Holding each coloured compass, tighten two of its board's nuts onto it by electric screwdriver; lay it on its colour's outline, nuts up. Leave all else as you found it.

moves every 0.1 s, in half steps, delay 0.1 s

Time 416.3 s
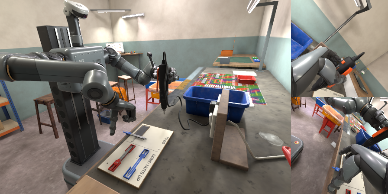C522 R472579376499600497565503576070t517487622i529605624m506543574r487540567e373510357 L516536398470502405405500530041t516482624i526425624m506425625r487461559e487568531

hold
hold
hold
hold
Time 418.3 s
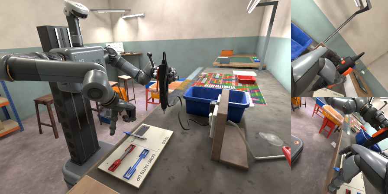C522 R472579376499600497565503576070t517487622i529605624m506543574r487540567e373510357 L516536398470502405405500530041t516482624i526425624m506425625r487461559e487568531

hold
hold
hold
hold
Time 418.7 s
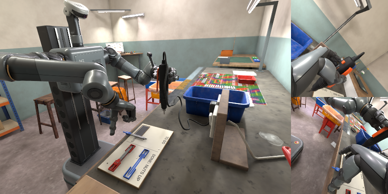C522 R472579376499600497565503576070t517487622i529605624m506543574r487540567e373510357 L516536398470502405405500530041t516482624i526425624m506425625r487461559e487568531

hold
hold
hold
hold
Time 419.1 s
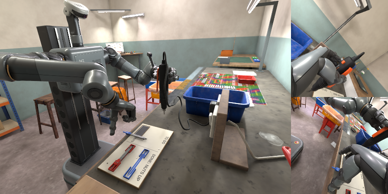C522 R472579376499600497565503576070t517487622i529605624m506543574r487540567e373510357 L516536398470502405405500530041t516482624i526425624m506425625r487461559e487568531

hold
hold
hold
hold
